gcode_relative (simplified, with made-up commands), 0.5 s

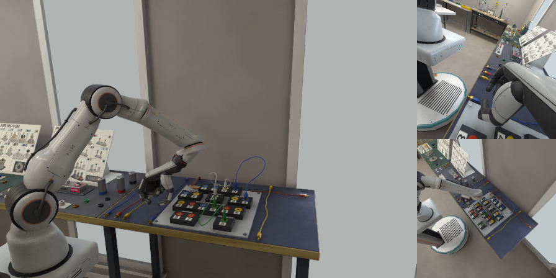R 456 -174 907, -30 3 -95, -1 100 4, 11, tips 24 43 155, 25 90 157, 9 62 105, -14 57 94, -30 55 84. Base. Camera -541 -717 1477, 92 28 -26, 29 -96 -2

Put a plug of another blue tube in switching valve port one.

G91 G1 X-3.2 Y3.8 Z-11.3 A0.8 B1.8 C1.2 S11.5
